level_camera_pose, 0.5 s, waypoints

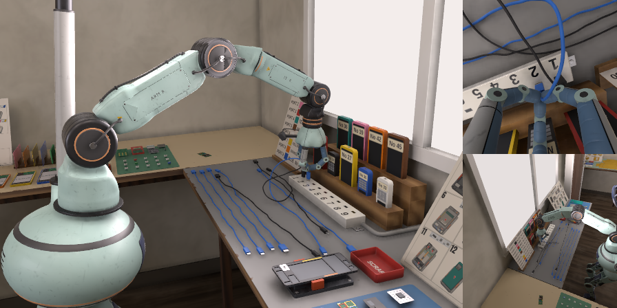R 229 449 1287, -5 100 8, 56 -4 83, 0, tips 0 -6 133, 6 7 133, -7 4 131. Base. Camera 515, -1 29 96, 100 4 0
R557612572495600508556496583000t500500500i500500500m500500500 B500500500

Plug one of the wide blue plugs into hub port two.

R557615572495600508556496583000t500506496i492492494m504497497
